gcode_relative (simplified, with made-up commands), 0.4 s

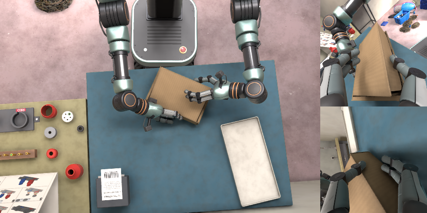R 654 35 908, 19 78 -59, 1 -60 -80, 35, tips 0 -26 146, 12 26 146, -12 25 146. L 547 101 987, -16 -87 -46, -74 41 -53, 69, tips 0 46 145, 12 -40 147, -12 -40 147. Base. Camera 799 -20 2161, -15 0 -99, 0 100 0

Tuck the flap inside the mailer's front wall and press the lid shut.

T1 G91 G1 X0.0 Y0.0 Z0.0 A0.0 B0.0 C0.0 S36.0
T2 G91 G1 X-1.0 Y2.4 Z-13.6 A0.5 B3.1 C1.6 S51.9
T2 M100 (thumb) 0.0 -2.9 0.0
